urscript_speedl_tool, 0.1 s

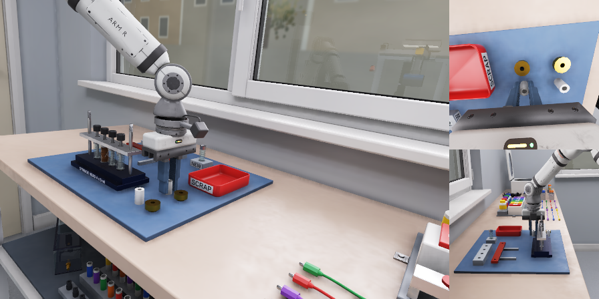R -98 256 603, 1 100 1, -62 1 -78, 17. Base. Camera 284, 3 26 97, 99 -10 0

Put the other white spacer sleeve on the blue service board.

speedl(in_tool([0.000, 0.000, 0.000, 0.00, 0.00, 0.00]), a=5)
rq_move(176)
set_base([0.000, 0.000, 0.00])
